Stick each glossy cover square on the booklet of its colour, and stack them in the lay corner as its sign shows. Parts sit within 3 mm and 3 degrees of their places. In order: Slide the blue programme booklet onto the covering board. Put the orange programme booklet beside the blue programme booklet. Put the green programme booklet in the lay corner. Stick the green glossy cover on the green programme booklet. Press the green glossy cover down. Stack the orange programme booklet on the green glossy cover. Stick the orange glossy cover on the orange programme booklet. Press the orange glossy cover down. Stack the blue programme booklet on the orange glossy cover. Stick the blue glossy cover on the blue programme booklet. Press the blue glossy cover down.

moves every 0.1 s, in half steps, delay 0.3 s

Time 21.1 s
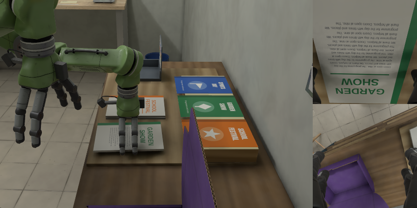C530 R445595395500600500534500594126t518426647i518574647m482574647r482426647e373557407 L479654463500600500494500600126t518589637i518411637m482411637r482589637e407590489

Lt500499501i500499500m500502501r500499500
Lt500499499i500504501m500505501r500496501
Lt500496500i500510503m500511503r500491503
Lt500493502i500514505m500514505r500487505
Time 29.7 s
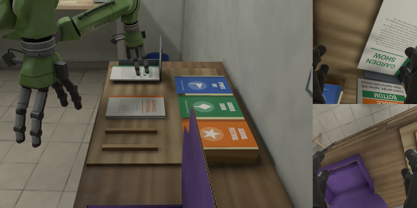C530 R445595395500600500534500594126t518426647i518574647m482574647r482426647e373557407 L481634558514599509465496594125t519572647i518430647m482430647r482570647e403590526

L529500428475464476500t500490500i500512500m500512500r500488500
L533504428478464474500t500490500i500512500m500512500r500488500
L537504429478464474500t500490500i500512500m500512500r500488500
L537504429478464474500t500491500i500512500m500512500r500488500
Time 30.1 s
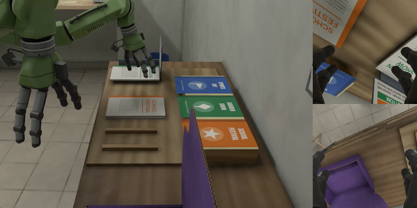C530 R445595395500600500534500594126t518426647i518574647m482574647r482426647e373557407 L487633542529596499443518580105t519565647i518445647m482444647r482555647e397593521

L537502429478464474500t500491500i500512500m500512500r500488500
L535504429478464474500t500490500i500512500m500512500r500488500
L535504429478464474500t500490500i500512500m500512500r500488500
L535504429478466474500t500490500i500512500m500512500r500488500
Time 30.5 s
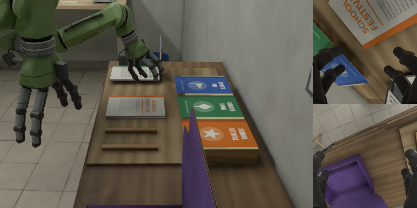C530 R445595395500600500534500594126t518426647i518574647m482574647r482426647e373557407 L495634527546588495429541558078t518552647i518459647m482458647r482541647e393597516

L537504429478466474500t500490500i500512500m500512500r500488500
L537506429478464474500t500488500i500505500m500505500r500495500
L537510433477466476500t500488500i500505500m500505500r500495500
L538516439481470479500t500487500m500503500
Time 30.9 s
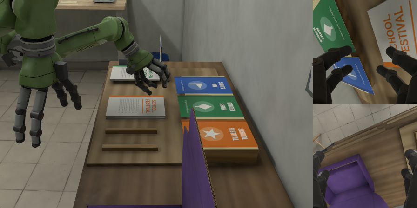C530 R445595395500600500534500594126t518426647i518574647m482574647r482426647e373557407 L504635513562578495427561531052t518540647i518473647m482472647r482527647e389601511

L538524453486478484500t500498499i500504499m500504499r500496499
L535532469492484489500t500494498i500512497m500513497r500488497
L526530486495492493500t500495500i500501500m500501500r500499500
L517522496t500493499i500506499m500505499r500495499
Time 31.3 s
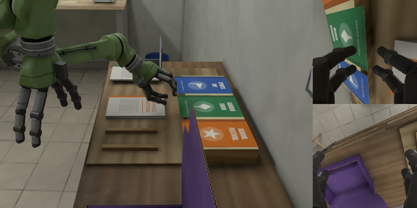C530 R445595395500600500534500594126t518426647i518574647m482574647r482426647e373557407 L513637499574567501433574504031t518525647i518479647m482478647r482521647e389603506

L508512503t500501501i500495502m500495502r500505502
Lt500499500i500499500m500499500r500502500
Lt500500501i500495501m500496501r500504501
hold
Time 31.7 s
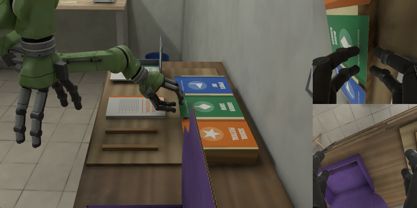C530 R445595395500600500534500594126t518426647i518574647m482574647r482426647e373557407 L518643497577564502436577498020t518520646i518484646m482484646r482516645e393604504

hold
L506502501
L516506502r500501500
L520506503
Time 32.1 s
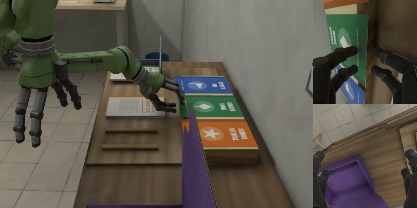C530 R445595395500600500534500594126t518426647i518574647m482574647r482426647e373557407 L518644497577564502436577498024t518520647i518480646m482481646r482519646e393604504

L518504503
L510500502
hold
hold
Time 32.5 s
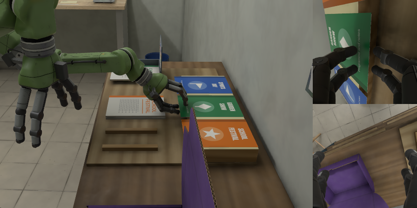C530 R445595395500600500534500594126t518426647i518574647m482574647r482426647e373557407 L522645497577564502436577498025t518520647i518480647m482480647r482520646e396603504

Lt500496500i500503500m500503500r500498500
Lt500494500i500505500m500505500r500495500
Li500505500
Lt500494500i500505500m500505500r500495500
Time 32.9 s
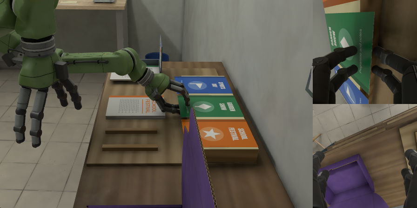C530 R445595395500600500534500594126t518426647i518574647m482574647r482426647e373557407 L523645498577564502436577498025t518520647i518480647m482480647r482520646e398602504

Lt500494500i500505500m500505500r500495500
Lt500494500i500505500m500505500r500495500
Lt500494500i500505500m500505500r500495500
Lt500494500i500505500m500505500r500495500
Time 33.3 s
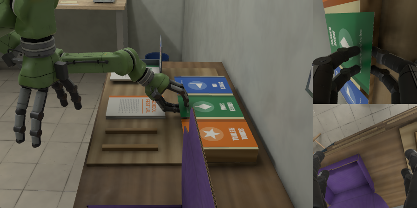C530 R445595395500600500534500594126t518426647i518574647m482574647r482426647e373557407 L523645498577564502436577498012t518513647i518485647m482486647r482515646e398602504

Lt500499500i500505500m500501500r500495500
Li500500499r500495500
Lt500498499i500502499m500502499r500497500
Lt500490496i500511495m500511495r500492496
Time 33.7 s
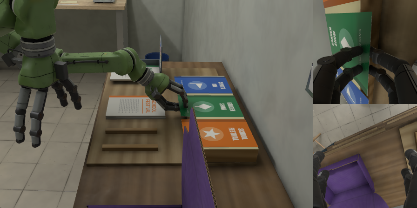C530 R445595395500600500534500594126t518426647i518574647m482574647r482426647e373557407 L523645498577564502436577498002t518507648i518489647m482490647r482510647e398602504

Lt500484493i500521491m500520491r500484491
Lt500481490i500527486m500526486r500478487
Lt500484491r500480488
Lr500481489
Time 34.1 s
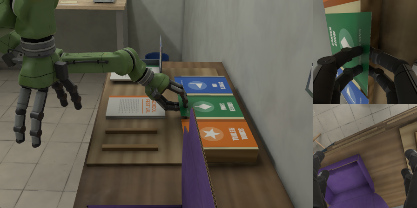C530 R445595395500600500534500594126t518426647i518574647m482574647r482426647e373557407 L523645498577564502436577498000t518505647i518490647m482490646r482506646e398602504

L494506499
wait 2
L498500500
L502492498
L510476500
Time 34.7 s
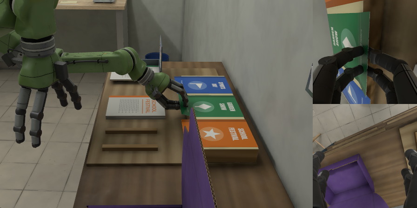C530 R445595395500600500534500594126t518426647i518574647m482574647r482426647e373557407 L523644498577563502437577498000t518503646i518491646m482492646r482504645e398602504

L520462499
L530444501
L538428500r500483491
L549410499
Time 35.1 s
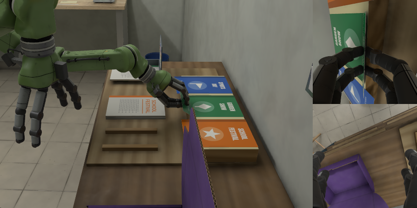C530 R445595395500600500534500594126t518426647i518574647m482574647r482426647e373557407 L525641498577564502436577499000t518503646i518492646m482492646r482503644e399601504

L555406500
L551396500
L542398500
L528394504
